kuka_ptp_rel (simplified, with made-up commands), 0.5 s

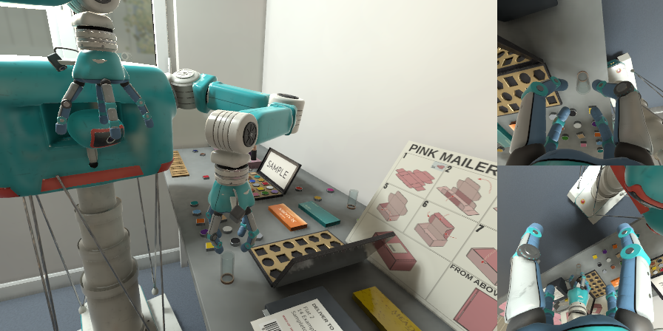R joints 111 26 -63 105 112 -96 16, 289 26 306, 0 0 -100, 0 100 0, 126, tips 0 -73 123, 72 0 123, 0 72 123, -72 0 123. L joints 72 49 -65 101 -98 92 -5, 463 189 100, -1 1 -100, 34 -94 -1, 51, tips 0 32 123, 32 0 123, 0 -32 123, -32 0 123. Torso joints 387. Base. Camera 827 -34 402, -77 55 -33, 57 82 4

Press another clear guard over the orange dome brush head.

L: PTP_REL {A1 -1.15, A2 -0.56, A3 -0.86, A4 0.51, A5 -1.97, A6 -1.38, A7 0.77}
L: GRIP(41.9)
L: SET_thumb({thumb_x 0.0, thumb_y -4.8, thumb_z 0.7})
L: SET_index({index_x -5.5, index_y 0.0, index_z 0.3})
L: SET_middle({middle_x 0.0, middle_y 5.5, middle_z 0.3})
L: SET_ring({ring_x 5.3, ring_y 0.0, ring_z 0.6})
